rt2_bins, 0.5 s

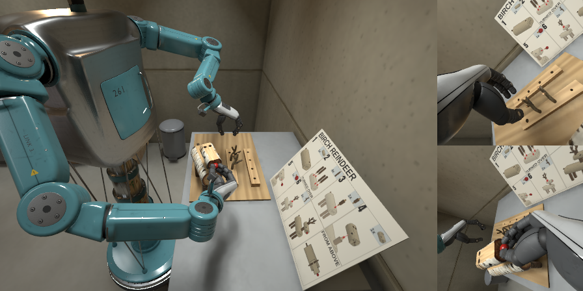R 439 -91 1013, -52 85 0, 74 45 -50, 9, tips 15 34 123, 24 57 124, 7 59 125. L 433 150 997, -1 9 -100, -94 -33 -2, 34, tips 15 -22 124, 24 -71 125, 6 -72 125. Base. Camera 550 -574 1460, -17 79 -59, 97 22 1

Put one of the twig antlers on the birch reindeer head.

0 128 128 128 128 128 128 255 128 128 128 128 128 128 128 128 128 132 135 118 126 126 200 164 128 128 128 128 128 128 128 128 128 128 128 128
